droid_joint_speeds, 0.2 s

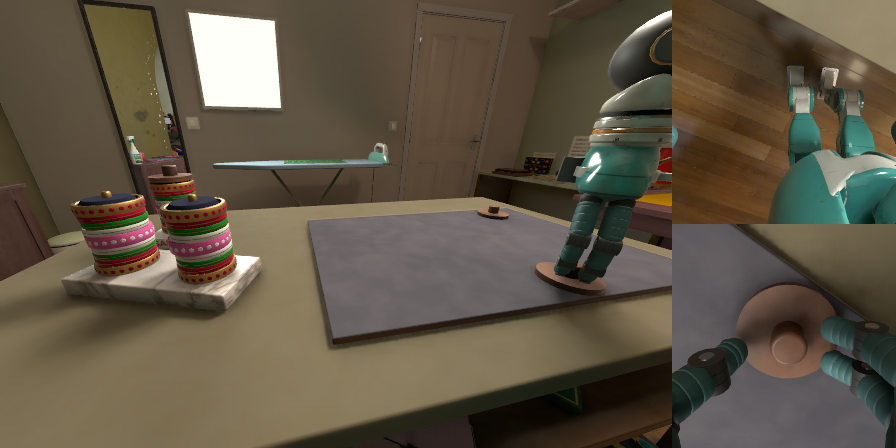R joints 68 135 -88 136 -84 46 93, 223 -476 42, 2 1 -100, -24 97 0, 44, tips 0 -31 145, 12 30 147, -12 30 147. L joints 105 68 -36 124 -57 115 0, 328 179 304, 0 0 -100, 0 -100 0, 126, tips 0 75 145, 12 -74 147, -12 -74 147. Torso joints 435. Base. Head -34 20. Camera 181 -52 192, 78 -53 -34, -56 -83 0

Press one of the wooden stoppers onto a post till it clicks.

[-0.02, -0.04, -0.03, -0.01, -0.05, -0.05, 0.03, 0.73, 0.000, 0.021, -0.002, 0.000, -0.024, 0.000, 0.000, -0.018, -0.002, 0.00, 0.00, 0.00, 0.00, 0.00, 0.00, 0.00, 0.00, 0.000, 0.000, 0.000, 0.000, 0.000, 0.000, 0.000, 0.000, 0.000, 0.000, 0.000, 0.000, 0.00, 0.00, 0.00]
